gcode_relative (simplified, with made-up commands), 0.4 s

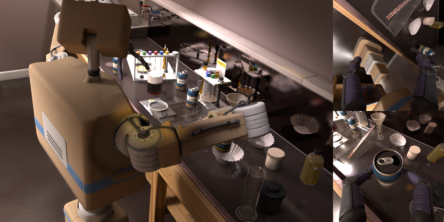R 541 -74 259, 71 38 -60, 47 -88 -1, 56, tips 0 -38 146, 0 35 146. L 408 423 354, 17 -50 -85, 54 -67 50, 126, tips 0 74 146, 0 -74 147. Base. Camera -402 -902 1059, 53 68 -50, 81 -58 7

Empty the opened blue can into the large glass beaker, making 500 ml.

T1 G91 G1 X22.6 Y-25.2 Z-10.1 A-0.1 B0.1 C-2.3 S42.0
T2 G91 G1 X0.0 Y0.3 Z-0.1
